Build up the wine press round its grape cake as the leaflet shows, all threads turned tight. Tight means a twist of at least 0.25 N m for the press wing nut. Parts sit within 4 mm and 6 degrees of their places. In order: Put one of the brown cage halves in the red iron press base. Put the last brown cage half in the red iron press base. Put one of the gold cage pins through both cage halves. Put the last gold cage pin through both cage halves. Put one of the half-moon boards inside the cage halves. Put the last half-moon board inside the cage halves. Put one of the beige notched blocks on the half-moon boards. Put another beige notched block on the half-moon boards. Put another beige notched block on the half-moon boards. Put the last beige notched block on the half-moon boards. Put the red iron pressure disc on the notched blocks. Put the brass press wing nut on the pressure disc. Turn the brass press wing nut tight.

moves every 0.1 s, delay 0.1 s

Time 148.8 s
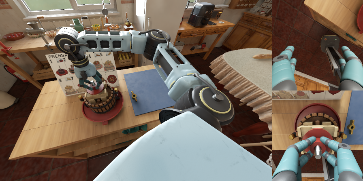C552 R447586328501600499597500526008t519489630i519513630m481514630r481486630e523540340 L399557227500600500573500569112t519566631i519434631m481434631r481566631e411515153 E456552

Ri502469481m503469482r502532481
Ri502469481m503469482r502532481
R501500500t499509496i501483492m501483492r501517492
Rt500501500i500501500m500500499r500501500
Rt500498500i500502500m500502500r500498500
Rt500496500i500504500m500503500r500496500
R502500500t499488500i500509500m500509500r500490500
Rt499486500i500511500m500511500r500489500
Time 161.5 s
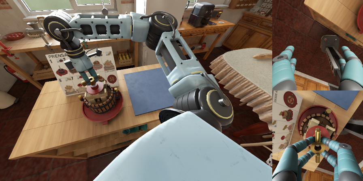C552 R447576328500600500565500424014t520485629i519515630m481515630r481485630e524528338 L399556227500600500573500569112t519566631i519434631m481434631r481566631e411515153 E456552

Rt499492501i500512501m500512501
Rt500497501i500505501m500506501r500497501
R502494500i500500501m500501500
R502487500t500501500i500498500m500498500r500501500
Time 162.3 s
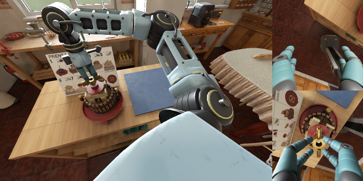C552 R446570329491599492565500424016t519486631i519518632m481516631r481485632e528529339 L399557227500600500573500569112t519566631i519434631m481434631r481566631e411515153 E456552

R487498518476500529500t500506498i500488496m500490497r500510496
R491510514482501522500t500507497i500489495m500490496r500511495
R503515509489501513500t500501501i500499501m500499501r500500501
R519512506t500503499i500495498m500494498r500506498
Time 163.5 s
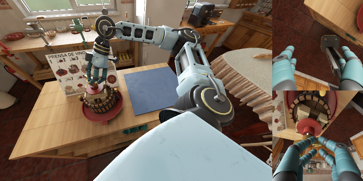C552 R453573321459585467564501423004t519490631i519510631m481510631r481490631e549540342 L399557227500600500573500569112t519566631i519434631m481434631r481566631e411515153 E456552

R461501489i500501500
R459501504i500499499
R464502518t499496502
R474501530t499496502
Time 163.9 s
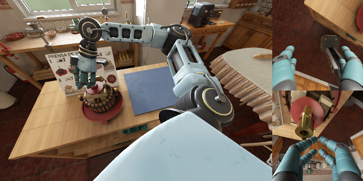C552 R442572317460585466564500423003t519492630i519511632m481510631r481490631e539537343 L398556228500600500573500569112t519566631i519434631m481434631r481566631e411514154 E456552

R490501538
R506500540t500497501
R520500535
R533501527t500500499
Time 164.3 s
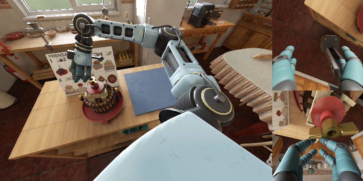C552 R437572330460585466565500424005t518488632i519510631m481510631r481490631e536538342 L399556227500600500573500569112t519566631i519434631m481434631r481566631e412515153 E456552

R541502515t500501500
R544502500t500502499
R539502485
R529501471i500503502
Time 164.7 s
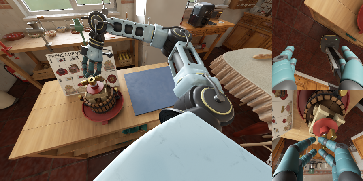C552 R449573334459585466564501423003t518489631i519508630m481510631r481490631e548540342 L399556227500600500573500569112t519566631i519434631m481434631r481566631e411515153 E456552

R515500462
R501500457e500496500
R486500461i500503501e483492501
R473501470
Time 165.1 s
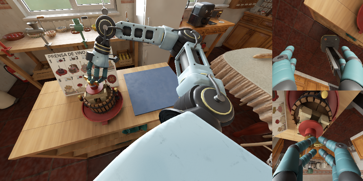C552 R453573322459585467564501423003t518490631i519510631m481510631r481490631e550540342 L399556227500600500573500569112t519566631i519434631m481434631r481566631e411515153 E456552

R465501483i500501500
R459501498i500499499
R461501512t500496502
R468502525t500496502
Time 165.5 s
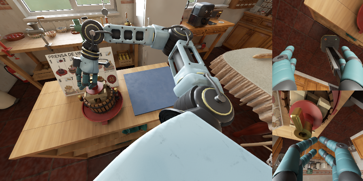C552 R441574318460585466564500423002t518492630i519511631m481510631r481490631e537538343 L398556228500600500573500569112t519566631i519434631m481434631r481566631e410515153 E456552

R483501535t500496502
R499500540
R515500538
R528500531t501499500
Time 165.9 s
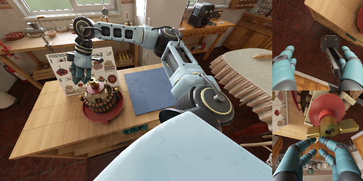C552 R436574329460585466565500424005t518488632i519510631m481510631r481490631e535539343 L399557227500600500573500569112t519566631i519434631m481434631r481566631e412515153 E456552

R538502520t501501500
R544503507t500502499i500502501
R542502491
R534500476
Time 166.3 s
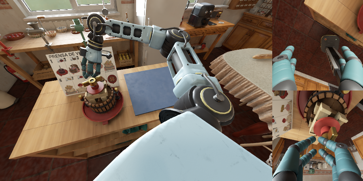C552 R448574335459585466564500423003t519489632i519508630m481510631r481490631e547541343 L399556227500600500573500569112t519566631i519434631m481434631r481566631e411515153 E456552

R521500465i500503502
R507500458
R492500460i500503502e490495501
R478500466i500503501e477493502
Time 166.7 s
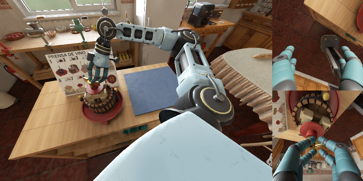C552 R454574324459585467564501423003t519490631i519509631m481510631r481490631e551541342 L399556227500600500573500569112t519566631i519434631m481434631r481566631e411515153 E456552

R468500477e467494502
R460501491i500500499e459495500
R460501506t500497501i500499499
R464502520t500496501
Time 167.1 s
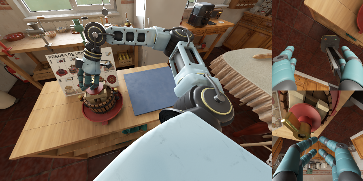C552 R443574317460585466564500423003t519493630i519511632m481510631r481490631e538539343 L398556228500600500573500569112t519566631i519434631m481434631r481566631e410515153 E456552

R477501531i500499500
R492501539t500496502
R509500540
R523500536
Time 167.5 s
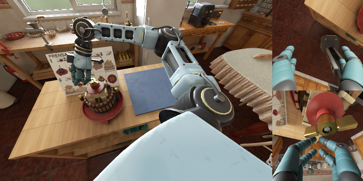C552 R436574327460585466565500424006t519489632i519510631m481510631r481490631e535539343 L399556227500600500573500569112t519566631i519434631m481434631r481566631e412515153 E456552

R534501524t500501500
R542502513t500502499
R543503497
R538501482i500503500
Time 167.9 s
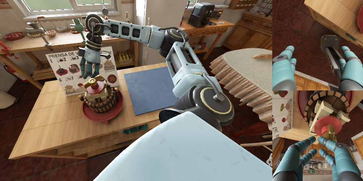C552 R445574335459585466564500423003t519489632i519508631m481510631r481490631e542540343 L399556227500600500573500569112t519566631i519434631m481434631r481566631e412515153 E456552

R527500469i500503501
R513500460i500503501
R498500459i500503501
R483500463e481494502
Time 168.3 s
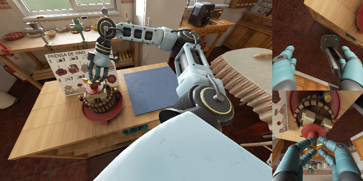C552 R454575325459585467564501423003t519489631i519509631m481510631r481490631e552541342 L399556227500600500573500569112t519566631i519434631m481434631r481566631e411514153 E456552

R479500473i500503501e478494502
R484500484i500501500e483494501
R492501493i500499500e492498500
hold
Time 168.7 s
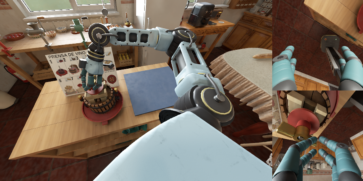C552 R448576317460585467564500423004t519492630i519511631m481510631r481490631e546539343 L399557228500600500573500569112t519566631i519434631m481434631r481566631e411515153 E456552

Rt499497501
hold
R501499499
R502493500t500497501
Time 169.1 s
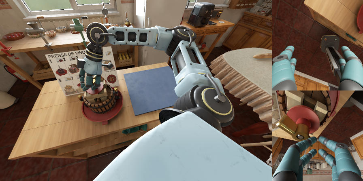C552 R448575317459585466564500423003t518491631i519510631m481510631r481490631e546539343 L399556227500600500573500569112t519566631i519434631m481434631r481566631e411514153 E456552

R504486501501499499500
R502485509508499490500t500499501
R499488517517498481500t500495500i500506500m500506500r500494501
R495495523524497473500t500488500i500513500m500514500r500486501
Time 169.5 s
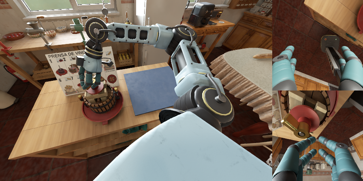C552 R449571318465589470565500424006t518488632i519510631m481510631r481490631e541535342 L399556227500600500573500569112t519566631i519434631m481434631r481566631e411514153 E456552

R492501525527497470500t500489499r500487500
R493508520523498475500
R496513513516499483500
R500517506r500499500
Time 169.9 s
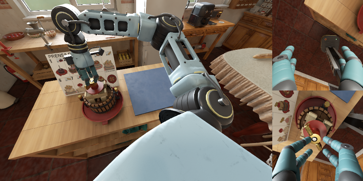C552 R448573327495600495567499426030t518477631i519522631m481523632r481477631e525528338 L399556227500600500573500569112t519566631i519434631m481434631r481566631e412514153 E456552

R502518503t500505500i500494500m500494500r500505500
R502514501i500494500m500499500r500505500
Rt500505500r500505500
R501504500t500499500i500494500r500505500
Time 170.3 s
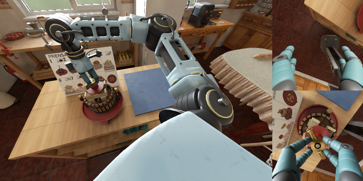C552 R447578328500600499568500426022t518480631i519518631m481523632r481480631e523529338 L399556227500600500573500569112t519566631i519434631m481434631r481566631e411515153 E456552

Ri500494500r500505500
R502501499i500499500r500505500
Rr500505500
Ri500501499r500505500
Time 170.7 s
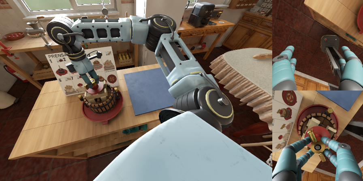C552 R447579328500600499568500426021t518478631i519516632m481523632r481486631e523529338 L399556227500600500573500569112t519566631i519434631m481434631r481566631e411515153 E456552

Rt500505499i500491497m500492498r500506498
R501500500t500513495i500478491m500478492r500518491
Rt500521491i500467482m500467484r500529482
R501499500500505500500t500521490i500466479m500467482r500531479
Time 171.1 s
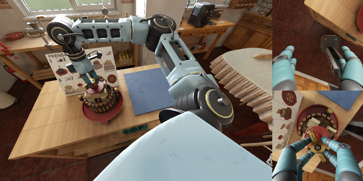C552 R447579328500600499568500426016t518482630i519514631m481519631r481489631e523530338 L399556227500600500573500569112t519566631i519434631m481434631r481566631e411514153 E456552

R501499500500514500500m500469484r500531480
R501499501500522500500t500518492i500466479m500474486r500525484
R501498501501526501500
R501498501501525501500
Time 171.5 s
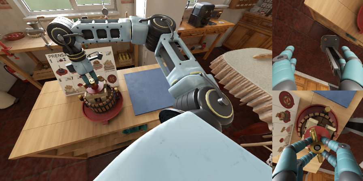C552 R447579328500600499555499416014t519484629i519514631m481515629r481492629e523529338 L399556227500600500573500569112t519566631i519434631m481434631r481566631e411514153 E456552

R501499501500522501500
R501499501500518501500
R501498501500515500500
R501498501500511500500
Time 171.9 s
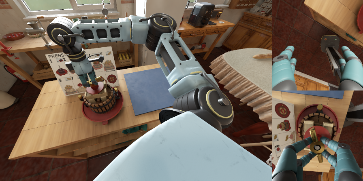C552 R447579328500600500532500405014t519484629i519514631m481515630r481492629e523529338 L399556227500600500573500569112t519566631i519434631m481434631r481566631e411514153 E456552

R502498501500507500500
hold
hold
hold
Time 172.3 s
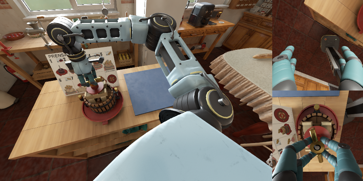C552 R447579328500600500525500403014t519484629i519514631m481515630r481492629e523529338 L399556227500600500573500569112t519566631i519434631m481434631r481566631e411514153 E456552

R502498501500507501500
R501499501500513501500i500465478e500495499
R501499501500518501500
R501498501501518500500
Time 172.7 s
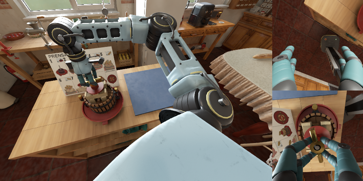C552 R447580328500600499514499401014t519484629i519514631m481515630r481493629e523528338 L399556227500600500573500569112t519566631i519434631m481434631r481566631e411515153 E456552

R501498501501513500500
Ri500466478r501524485
R502499502500504501500
hold
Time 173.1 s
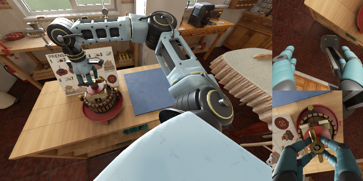C552 R447580328500600500504500400014t519483629i519513631m481515630r481493629e523527338 L399556227500600500573500569112t519566631i519434631m481434631r481566631e411515153 E456552

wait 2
Rt500510496i500481491m500486494r500513493
Rt500500501i500500501m500499500r500499500
Rt500498500i500502500m500502500r500498500
R502499501t500496500i500504500m500503500r500496500
R502499501t500496499m500503499r500495500
